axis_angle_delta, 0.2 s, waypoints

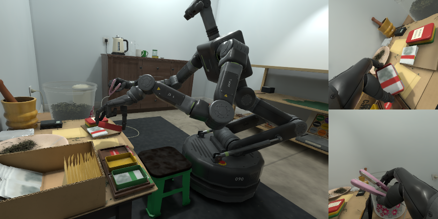R 752 -177 161, 44 79 -42, 78 -11 61, 36, tips 14 20 124, 24 72 126, 6 70 125, -10 41 61, -22 40 55. L 669 333 102, 20 19 -96, -98 4 -19, 90, tips 15 4 125, 24 -101 126, 6 -99 126, -10 -43 56, -22 -42 51. Base. Camera 538 1031 379, -11 -95 -28, -99 9 8

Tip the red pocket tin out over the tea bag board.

right position: 0.0 0.0 0.0; gripper: 2.2; thumb: 0.2 0.4 -0.1; index: 0.0 -0.2 0.0; middle: 0.0 -0.2 -0.1; ring: 0.0 0.0 0.0; little: 0.1 -0.1 0.1
left position: 0.7 -2.0 0.3; rotation: 0.68 -0.23 -0.70 9.3; gripper: 7.5; thumb: 0.1 -2.2 0.2; index: -0.1 1.1 0.3; middle: 0.0 0.6 0.0; ring: 0.0 0.0 0.0; little: 0.0 0.0 0.0
base: 0.0 0.0 0.0
